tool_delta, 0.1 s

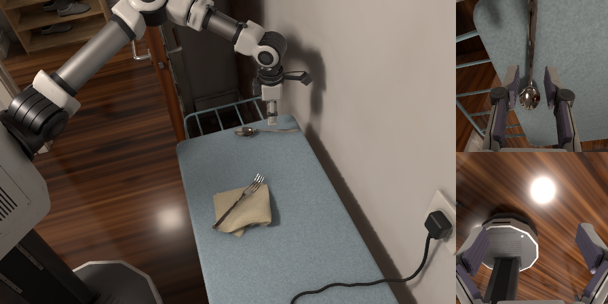R -236 802 -81, 0 100 0, -51 0 -86, 96. L 41 752 813, -1 100 0, -1 0 -100, 30. Camera 1701, -8 74 67, 99 11 0

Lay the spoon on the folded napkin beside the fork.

R500500500500500500500 L500500500501500500500
